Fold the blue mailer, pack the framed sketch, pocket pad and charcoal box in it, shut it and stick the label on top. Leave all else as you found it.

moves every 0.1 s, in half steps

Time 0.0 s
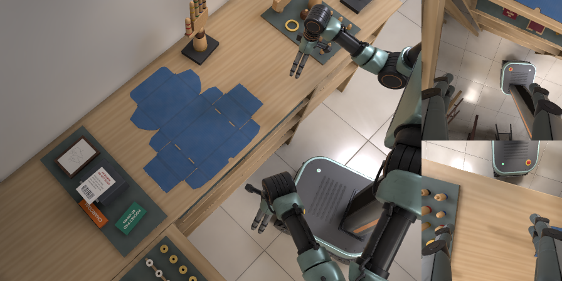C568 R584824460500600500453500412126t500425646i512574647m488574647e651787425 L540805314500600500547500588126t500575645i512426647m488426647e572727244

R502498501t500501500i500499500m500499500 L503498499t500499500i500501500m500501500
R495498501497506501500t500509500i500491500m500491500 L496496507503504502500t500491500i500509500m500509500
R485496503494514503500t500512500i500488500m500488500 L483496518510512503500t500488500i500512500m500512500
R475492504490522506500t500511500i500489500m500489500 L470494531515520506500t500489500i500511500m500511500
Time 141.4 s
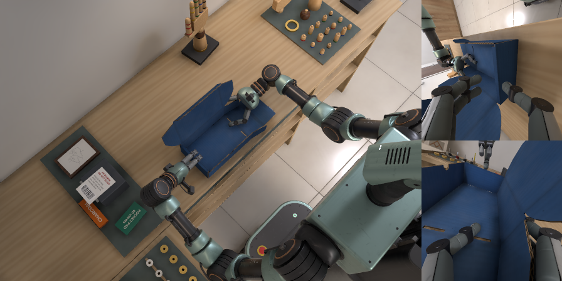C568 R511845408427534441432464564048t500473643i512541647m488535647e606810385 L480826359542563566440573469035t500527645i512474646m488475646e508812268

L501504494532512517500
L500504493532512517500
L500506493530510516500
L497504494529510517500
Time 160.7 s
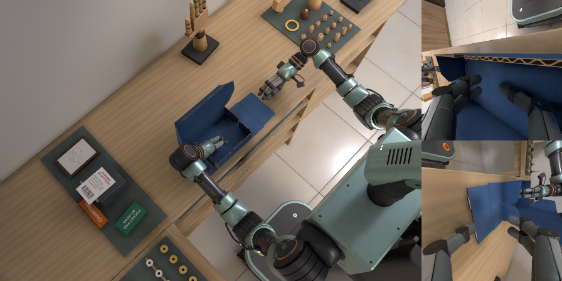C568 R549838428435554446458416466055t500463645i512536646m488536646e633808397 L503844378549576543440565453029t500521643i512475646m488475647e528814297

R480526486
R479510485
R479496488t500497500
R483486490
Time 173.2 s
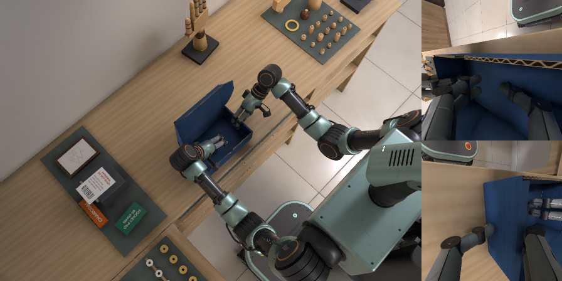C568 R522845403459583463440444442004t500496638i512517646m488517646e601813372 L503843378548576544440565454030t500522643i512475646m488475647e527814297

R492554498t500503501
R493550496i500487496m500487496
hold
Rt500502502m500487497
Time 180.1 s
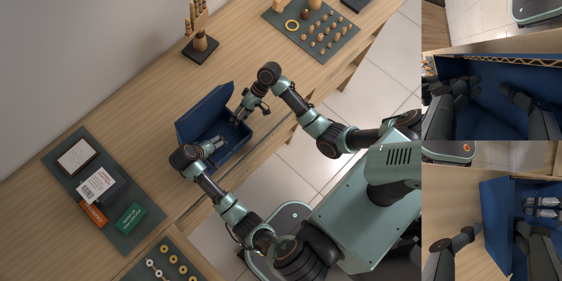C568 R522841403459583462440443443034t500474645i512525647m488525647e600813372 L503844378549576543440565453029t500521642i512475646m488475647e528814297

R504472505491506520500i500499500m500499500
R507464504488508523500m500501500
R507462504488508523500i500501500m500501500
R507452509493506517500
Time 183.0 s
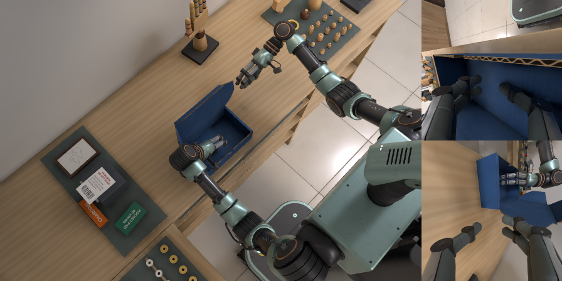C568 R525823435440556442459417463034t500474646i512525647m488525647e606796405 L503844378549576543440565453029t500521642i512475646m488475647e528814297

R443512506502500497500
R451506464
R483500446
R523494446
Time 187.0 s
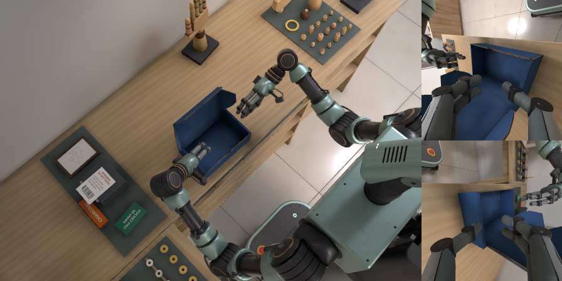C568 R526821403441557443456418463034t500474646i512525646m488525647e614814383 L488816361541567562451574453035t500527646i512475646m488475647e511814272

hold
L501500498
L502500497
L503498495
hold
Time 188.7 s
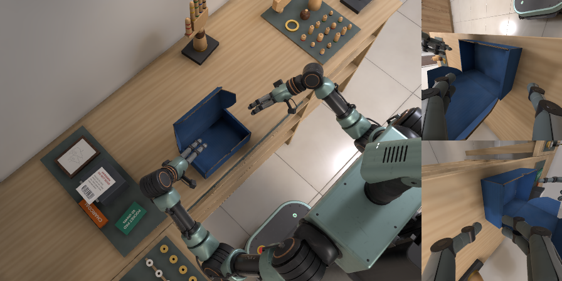C568 R537824408426565481450429451034t500474646i512525646m488525647e638820372 L479817357537574556448567447126t500572646i512430647m488428647e504810272

R534508513526522506500 L475502483495500504500t500503499
R537508512528522507500 L476500481495500504500t500501499
R539508513528524507500 L477498480494498506500
R539508513525524508500 L479498481494498506500
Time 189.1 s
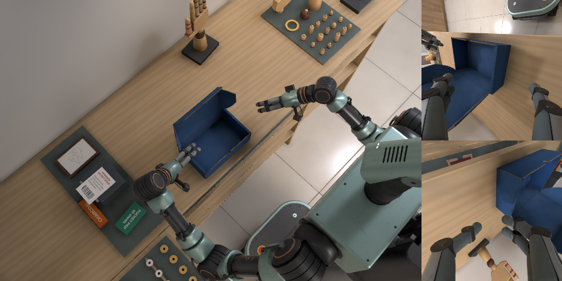C568 R546827413422561511444438446034t500474646i512525647m488525647e651820363 L473818353534578553446562443126t500575645i512426646m488426646e501808270

R540508514527522509500 L477498480492500505500
R540508514528522507500 L478500482494500503500
R540508514528524507500 L478500482495500504500
R539508513525524508500 L477500480495500504500
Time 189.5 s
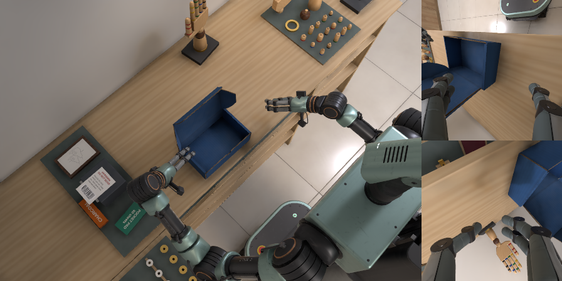C568 R553828416422554533438444444034t500474646i512525647m488525647e662817351 L468818349532581549445558441126t500575645i512426646m488426646e498806269

R539506513525522508500 L477498480495500504500
R534506509525520505500 L476496481494498503500
R525504505519514504500 L476496486494498503500
R515502502511508502500 L475498487494496506500
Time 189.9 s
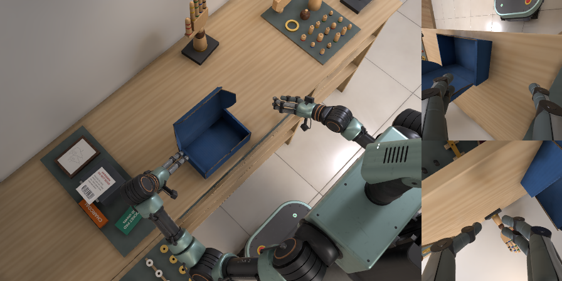C568 R561829419426541554432452444034t500474646i512525647m488525647e666815339 L462818345530584546443554438126t500575645i512426646m488426646e495803268

R506500501 L474500489494494506500
L473498491495494504500
L472496493495494504500
L473496495495494504500
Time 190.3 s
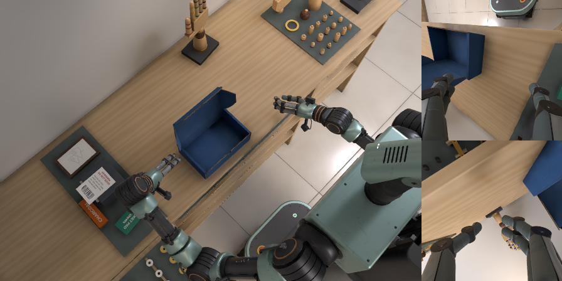C568 R562829420427540555432453444034t500474646i512525647m488525647e666814338 L456818343525586544444550433126t500575645i512426646m488426646e493801268

L472498497496492502500
L470498499496492502500
L472496497496492502500
L473496498498494503500
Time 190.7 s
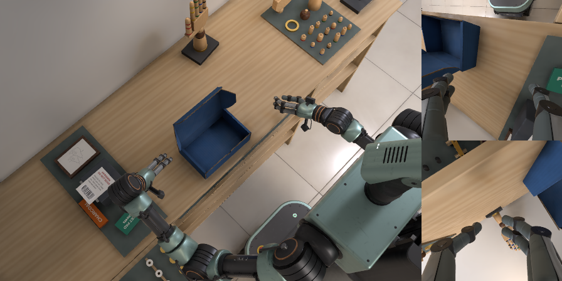C568 R562829420427540555432453444034t500474646i512525647m488525647e666814338 L450818343522588542447547429126t500575645i512426646m488426646e491799270

L474496496498494503500
L477496496496494502500
L483496497499494502500
L491498499
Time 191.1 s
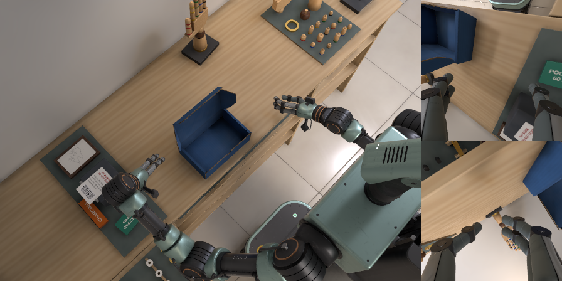C568 R561829420427540555432453444034t500474646i512525647m488525647e666814338 L444818342518589542450545426126t500575645i512426646m488426646e489797271

hold
hold
hold
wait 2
R504496498 L504496500
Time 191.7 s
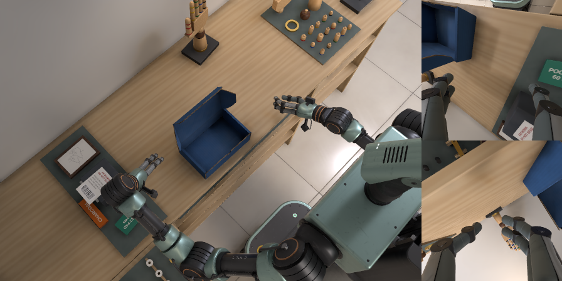C568 R562829420427540555432453444034t500474646i512525647m488525647e666814338 L443818342518589542450545426126t500575645i512426646m488426646e489797271

R506496497
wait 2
R503498499
hold
B501501499
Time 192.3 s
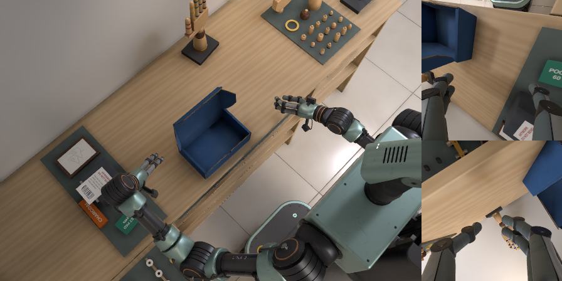C568 R562829419427540555432453444034t500474646i512525647m488525647e667814338 L443817342518589542450545426126t500575645i512426646m488426646e489797271

L503496499 B508505491
B520512476
B533520460
L491506504498500499500 B542526449
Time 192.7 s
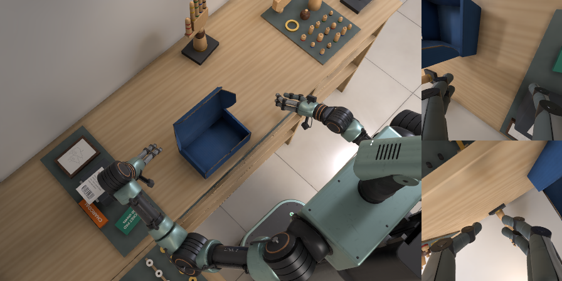C568 R563829423431540560428452449034t500474646i512525647m488525647e661814336 L440816354520589541445545429126t500575645i512426646m488426646e479797281

L492506502 B546528445
B541525451
B531519462
B517511477
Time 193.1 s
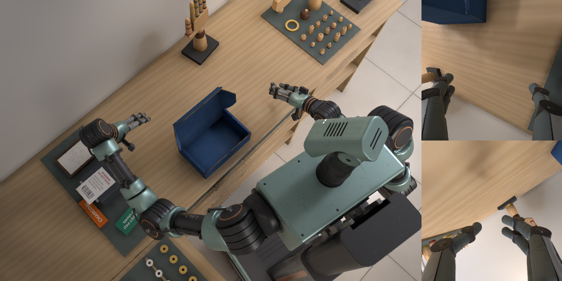C568 R559830434440541569421453460034t500474646i512525647m488525647e647814332 L427818384527589537436545438126t500575645i512426646m488426646e459797304

hold
hold
hold
hold
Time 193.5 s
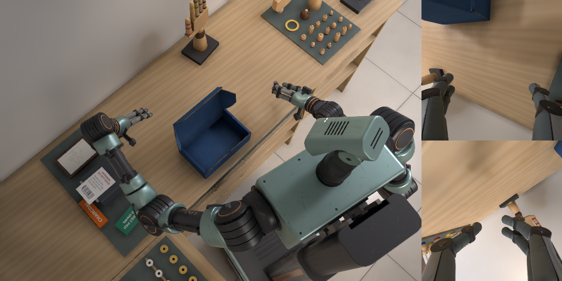C568 R562829434441540570421453461034t500474646i512525647m488525647e646814332 L429817385526589537435545439126t500575645i512426646m488426646e457797306

hold
hold
hold
hold
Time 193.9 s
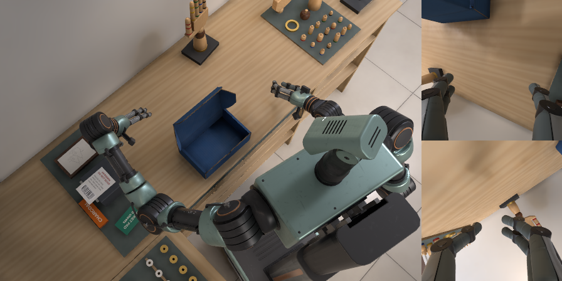C568 R561829435441541570421453461034t500474646i512525647m488525647e645814332 L428817386527589537435545439126t500575645i512426646m488426646e457797307

hold
hold
L476494493497500505500
L448488486493498512500
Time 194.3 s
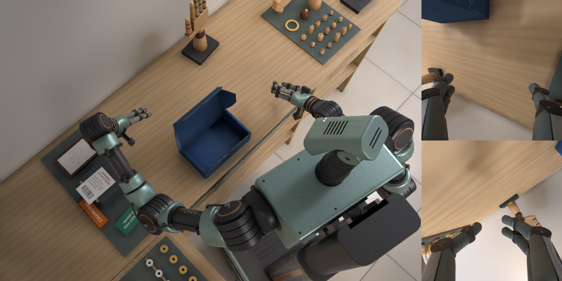C568 R561829434441540570421453461034t500474646i512525647m488525647e645814332 L427817385525590536434543438126t500575645i512426646m488426646e457796307

L424482479492496518500
L409480474491496520500
L403478471490496522500
L406478470488494523500
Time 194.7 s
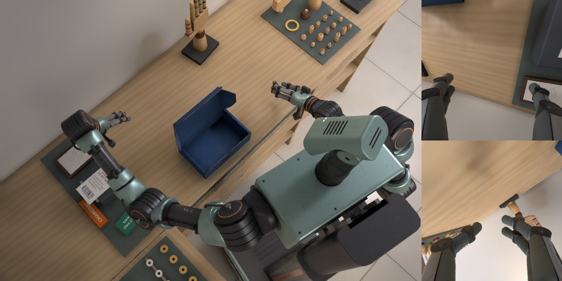C568 R561829434441540570421453461034t500474646i512525647m488525647e645814332 L408813380512595530431530434126t500575645i512426646m488426646e451789310

L403480471487494525500
L402482470488496523500
L406488470490496524500
L406496470490494524500
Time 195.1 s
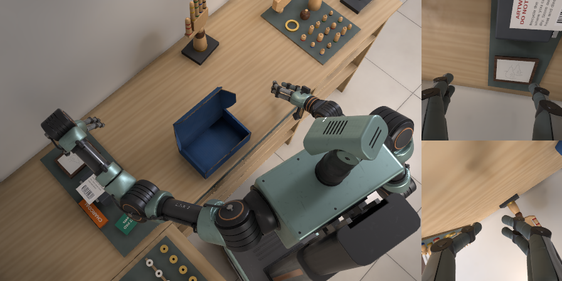C568 R561829434441540570421453461034t500474646i512525647m488525647e645814332 L386810374495597522430512430126t500575645i512426646m488426646e447780313

L425526477492496521500
L445560484493498517500
L472588493497498510500
L492594498
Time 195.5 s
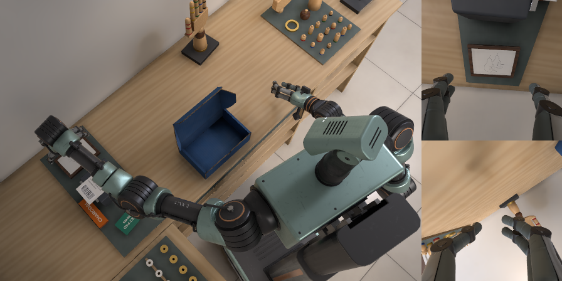C568 R561829434441540570421453461034t500474646i512525647m488525647e646814332 L372822370484597517431501428126t500575645i512426646m488426646e446778315

L503580499501500503500
L504558500
L503528499
hold
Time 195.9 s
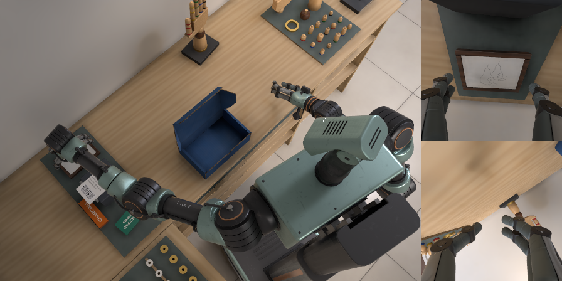C568 R561829434441540570421453461034t500474646i512525647m488525647e646814332 L372835370483597517431500428126t500575645i512426646m488426646e448782315

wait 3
L503498499t500502500i500498500m500498500
Lt500509495i500491496m500491496
Lt500518489i500481490m500481490
Lt500524483i500476485m500476485
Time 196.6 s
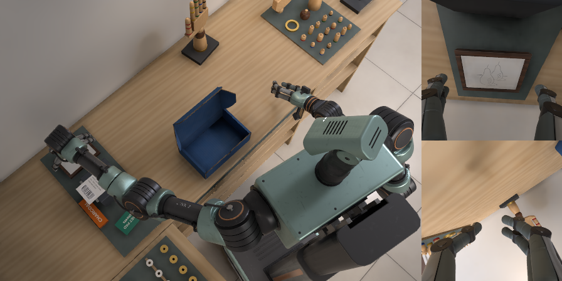C568 R561829434441540570421453461034t500474646i512525647m488525647e646814332 L372835370483597517431500428126t500587638i512413641m488414641e448782315

Lt500520484i500480485m500480485
Li500488490m500488490
Lt500504495i500495495
hold
hold
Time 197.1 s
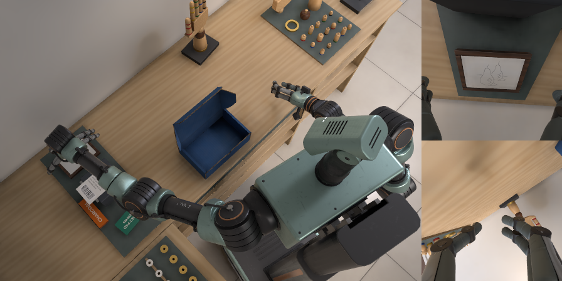C568 R561829434441540570421453461034t500474646i512525647m488525647e646814332 L372835370483597517431500428126t500602626i512398629m488399629e448782315

L500518500t500492508i500509506m500510506
L500536500t500488510i500513508m500513508
L500540500t500488510i500513508m500513508
L500532500t500493505i500511507m500510507
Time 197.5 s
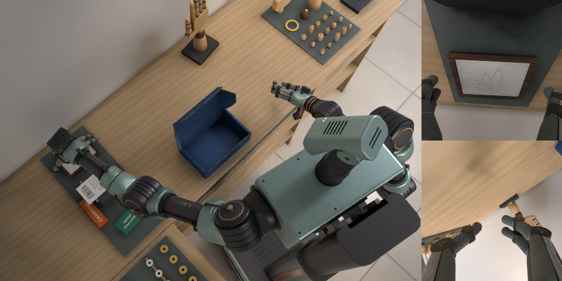C568 R561829434441540570421453461034t500474646i512525647m488525647e646814332 L372842370483597517431500428126t500592635i512410636m488410636e449781316

L502516501t500495504i500506504m500505504
L503504499t500495504m500504503
Lt500497502m500502501
Lt500493504i500506503m500506503
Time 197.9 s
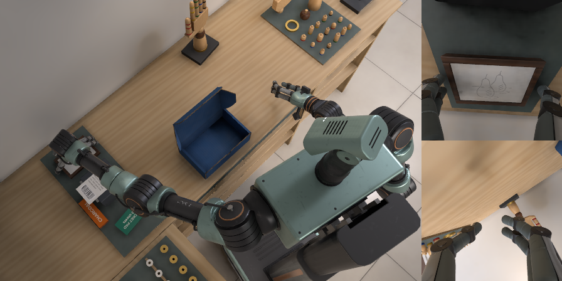C568 R561829434441540570421453461034t500474646i512525647m488525647e646814332 L372844370483597517431500428126t500586639i512416640m488416641e449781317

Lt500493505i500506505m500508505
Lt500489506i500510506m500511506
Lt500490504i500510504m500510504
Lt500495502i500505502m500504502
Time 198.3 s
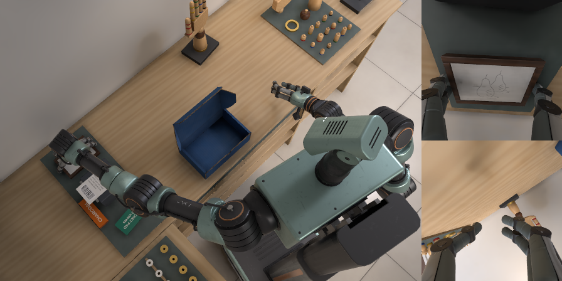C568 R561829434441540570421453461034t500474646i512525647m488525647e646814332 L372844370483597517431500428126t500578643i512423645m488424645e449781317

Lt500489504i500508503m500508503
Lt500482506i500512504m500513504
Li500513504
Lt500481506i500516505m500516505
hold
Li500515505m500515505
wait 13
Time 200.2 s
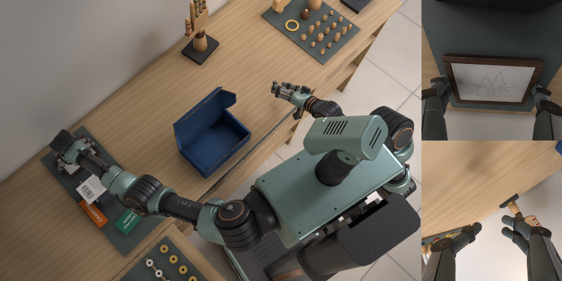C568 R561829434441540570421453461034t500474646i512525647m488525647e645814332 L372844370483597517431500428126t500577644i512424645m488425645e449781317

L501482498
L501464498
L501442498
L504428498
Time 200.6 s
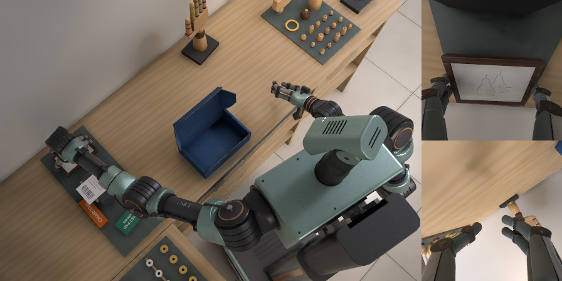C568 R561829434441541570421453461034t500474646i512525647m488525647e646814332 L372838370483597517431500428126t500577644i512424645m488425645e448781316

L504414500
L505408499498502499500
L513408494492502493500
L523416488487500487500
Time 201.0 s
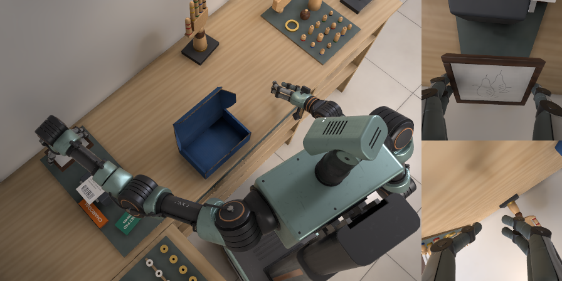C568 R561829434441540570421453461034t500474646i512525647m488525647e646814332 L374818369486598514430500429126t500577644i512424645m488425645e446777316

L536442486481502482500
L546474485478504478500
L549494487481508482500
L546508492487512487500
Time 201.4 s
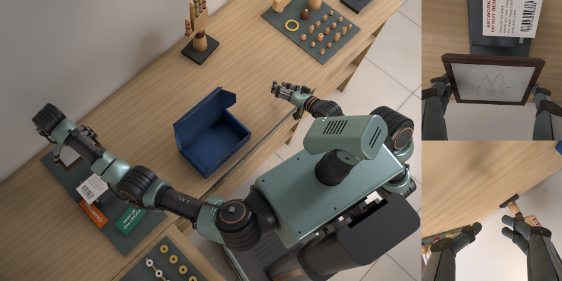C568 R561829434441541570421453461034t500474646i512525647m488525647e645814332 L383813366499600500427500432126t500577644i512424645m488425645e446772321

L534526506494518494500
L517540519499522497500
L504544528502520504500
L497536528505516508500
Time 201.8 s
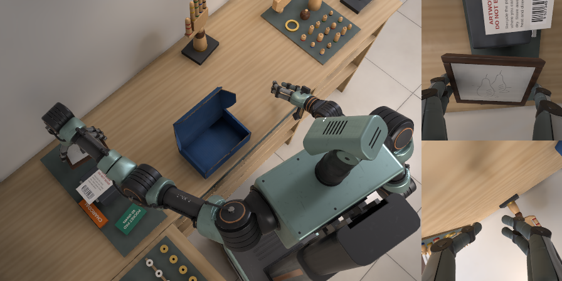C568 R561829434441541570421453461034t500474646i512525647m488525647e646814332 L385822371499600500418499443126t500577644i512424645m488425645e448775323

L497518517504510505500
L501504505
hold
hold
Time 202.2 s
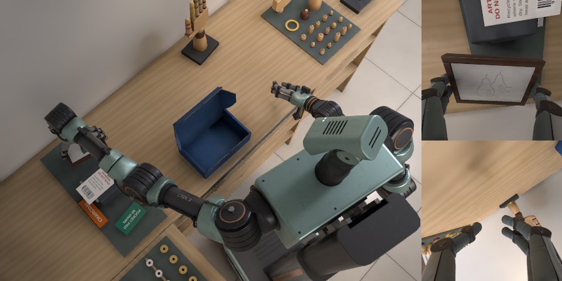C568 R561829434441540570421453461034t500474646i512525647m488525647e646814332 L385824372498600501416499445126t500577644i512424645m488425645e449776324

L503494499
R503488499e499492502 L503486499e500490500
R503472499e499474502 L501470498e500474500
R503456499e499462502 L502456497e500460500
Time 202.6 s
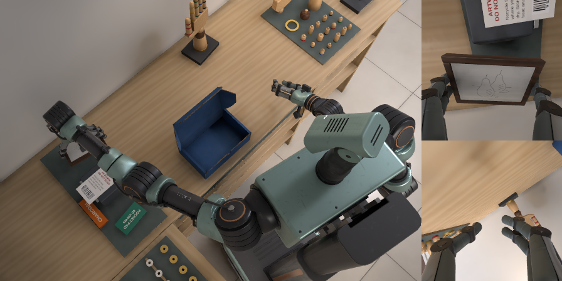C568 R561825434441541570421453461034t500474646i512525647m488525647e646812332 L385820372498600501416499445126t500577644i512424645m488425645e449773324

R503450499e498458503 L504448498e500456500
R501450498e500460504 L504446498e499456502
R501456498e499462502 L503452499e501458503
R503468499e497462498 L502466501e502462501
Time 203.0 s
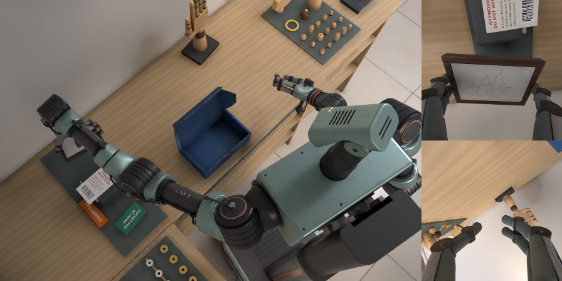C568 R561815434441540570421453461034t500474646i512525647m488525647e646803332 L385810372498600501416499445126t500577644i512424645m488425645e449764324

R503486499e495474497 L503486499e502476501
hold
hold
hold
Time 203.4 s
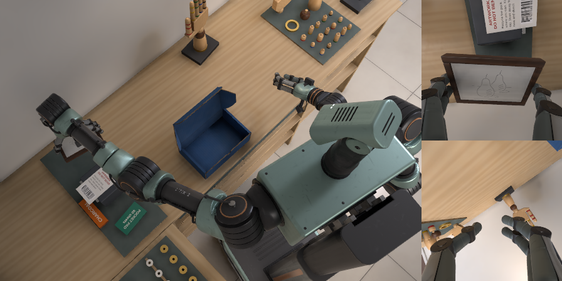C568 R561815434441541570421453461034t500474646i512525647m488525647e645799332 L385809372498600501416499445126t500577644i512424645m488425645e449761324

hold
R503498499 B499499500
B494495500
B484487501
B473478501
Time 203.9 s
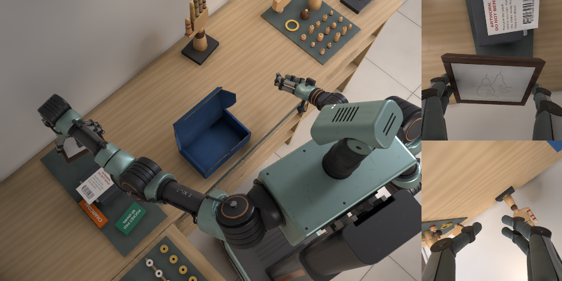C568 R563815434441541570421453461034t500474646i512525647m488525647e649799331 L387810371499600501416500445126t500577644i512424645m488425645e453761322

L512486495501500503500 B464470501
B457464501
B453462502
B452460502
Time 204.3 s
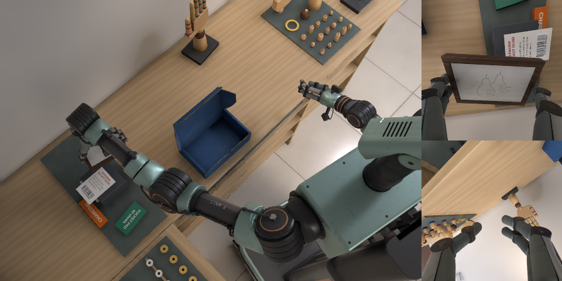C568 R586814426441540570421453461034t500474646i512525647m488525647e671799324 L410808363497600501417499445126t500577644i512424645m488425645e474762314

L500500500 B454462502
B458465501
B464471501
B473478501
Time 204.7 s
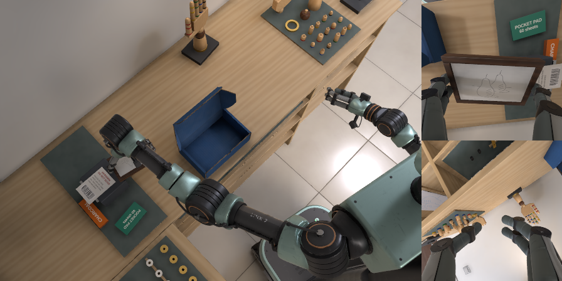C568 R608814418441540570421452460034t500474646i512525647m488525647e693799317 L433809355497600501417499445126t500577644i512424645m488425645e497761307

B484487501
B494495500
hold
hold
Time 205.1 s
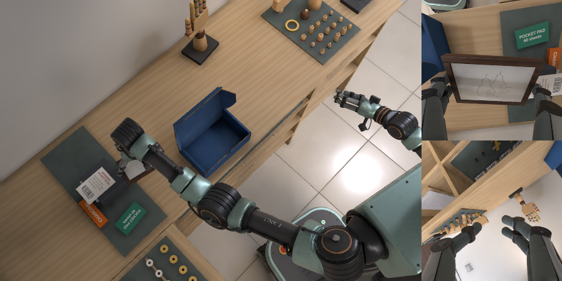C568 R614814417440540569422452460034t500474646i512525647m488525647e698799315 L438808353497600501417498444126t500577644i512424645m488425645e502761305

hold
hold
hold
hold
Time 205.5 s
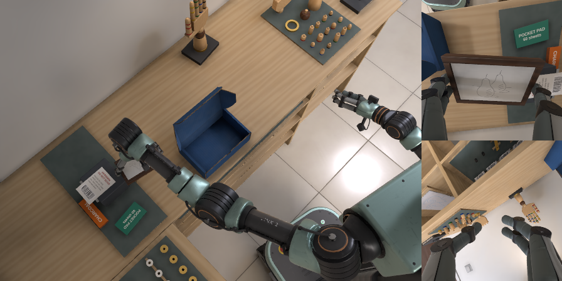C568 R613814417441540570421453460034t500474646i512525647m488525647e698799315 L437809353498600501417499444126t500577644i512424645m488425645e502761305

hold
hold
hold
L515510479
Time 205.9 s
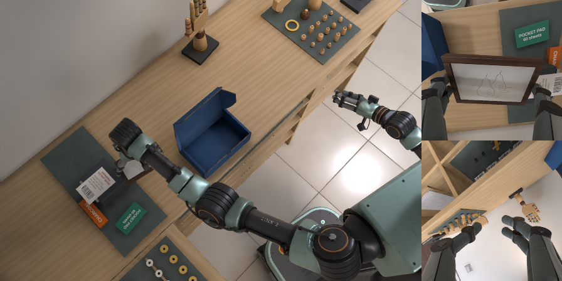C568 R613815417441541569421453460034t500474646i512525647m488525647e698799315 L437809353498600501417499444126t500577644i512424645m488425645e502761305

L529522455501500498500
L546530434501504498500
L560530426501506498500
L572526426499510497500
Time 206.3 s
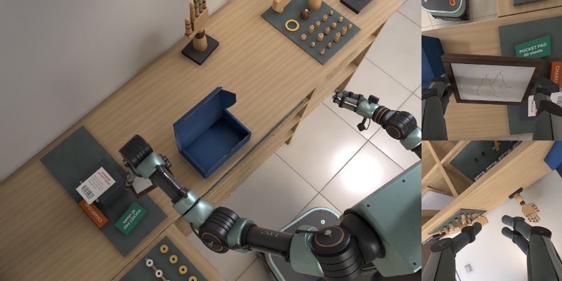C568 R613814417441540569421453460034t500474646i512525647m488525647e698799315 L446815341498600502416500446126t500577644i512424645m488425645e504776288

L578518430498514496500
L584510433498518499500
L589504436498518499500
L593498446498512499500
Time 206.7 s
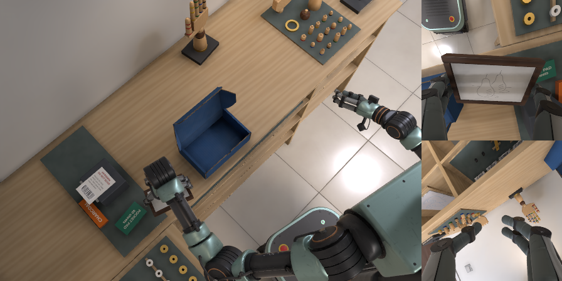C568 R613814417441540569421453460034t500474646i512525647m488525647e698799315 L463819327499600500410499457126t500577644i512424645m488425645e507782263

L591494456501502498500
L568496480501486498500
L539502500499472497500
L516510512499464497500
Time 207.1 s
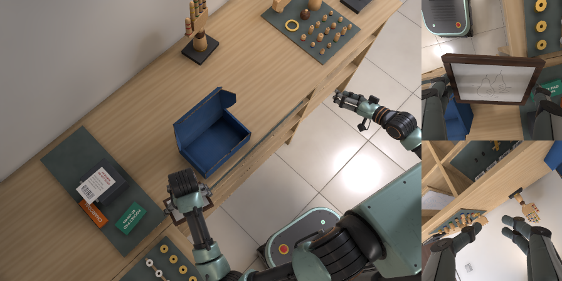C568 R613814417441540570421453460034t500474646i512525647m488525647e698799315 L478819321499600500414499450126t500577644i512424645m488425645e509781251

L504514514498462499500
L500522512499462497500
L497526510499464497500
L484514519503466502500
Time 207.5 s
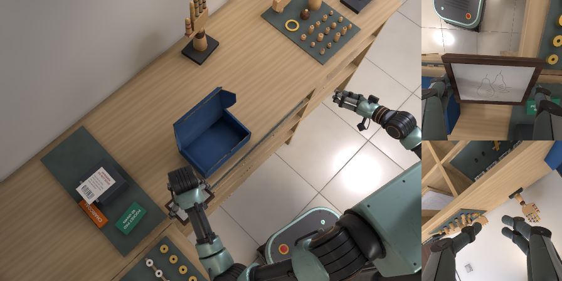C568 R613815417441541569421453460034t500474646i512525647m488525647e698799315 L478823324501600499429500430126t500577644i512424645m488425645e512786256

L477496535506470506500
L494482561509482508500
L521480582514494508500
L545488589516502505500
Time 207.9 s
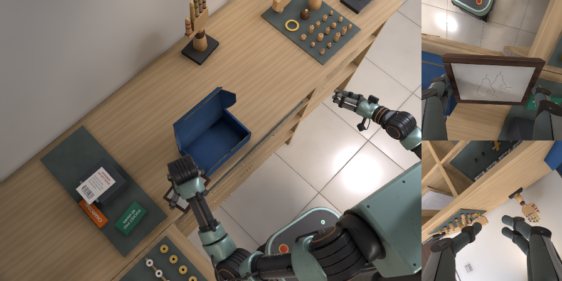C568 R613814417441541570421453460034t500474646i512525647m488525647e698799315 L476822336497600506442503419126t500577644i512424645m488425645e516790268

L559498586513506501500
L562502583513508501500
L562498583512508503500
L559488586511508504500
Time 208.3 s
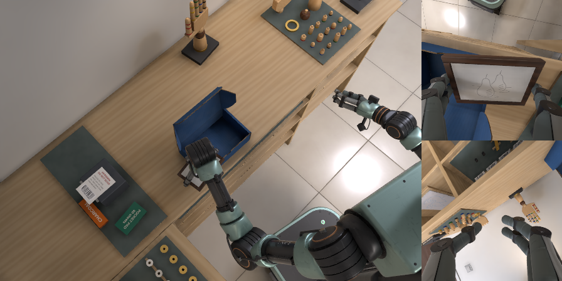C568 R613814417441540570421453460034t500474646i512525647m488525647e698799315 L487823353496599515439509422126t500577644i512424645m488425645e528797284

L552474589510510506500
L537460587507512511500
L526454585504512516500
L518478571499512518500
